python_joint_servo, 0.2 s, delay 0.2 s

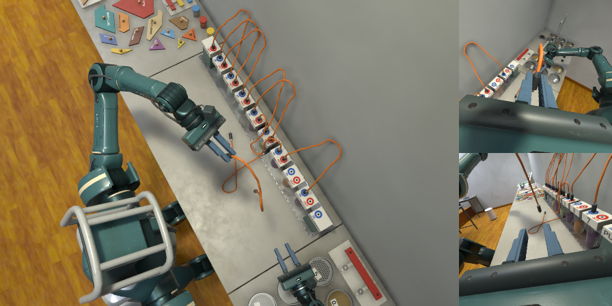R joints 82 72 -101 93 -2 63 -108, 448 -223 202, 7 99 -11, 100 -7 0, 30. L joints 132 55 -85 107 -46 56 -5, 390 77 532, 33 -82 -46, -93 -38 0, 12. Torso joints 327. Base. Camera 235 -139 1429, 17 23 -96, 88 -48 4
right.servo_j([1.427, 1.257, -1.764, 1.630, -0.027, 1.096, -1.880])
right.gripper.move(0.030)
left.servo_j([2.312, 0.961, -1.481, 1.869, -0.807, 0.981, -0.082])
left.gripper.move(0.012)
torso.move(0.327)
base.move(0.000, 0.000, 0.000)

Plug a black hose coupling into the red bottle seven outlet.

right.servo_j([1.311, 1.090, -1.763, 1.645, 0.169, 0.953, -2.144])
left.servo_j([2.312, 0.960, -1.480, 1.866, -0.806, 0.982, -0.083])
left.gripper.move(0.000)
torso.move(0.326)
